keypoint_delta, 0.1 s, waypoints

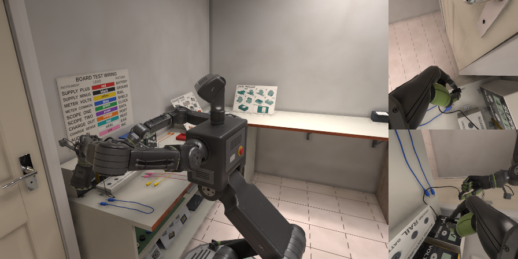R -410 532 1047, -68 72 11, -18 -3 -98, 1, tips 16 35 124, 16 56 125, 6 45 63, -11 43 56, -22 42 51. L -483 539 906, -17 75 64, 28 -59 76, 1, tips 18 -35 124, 18 -56 125, 7 -45 62, -10 -43 56, -22 -42 51. Base. Camera 665, -1 32 95, 100 2 0

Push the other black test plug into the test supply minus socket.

R495540501489490493492491502t501507498i501493498m500500501r501500501l501500500 L499531491502492509507489517t502484495i501515494m500501500r500501500l500500500 B500500500
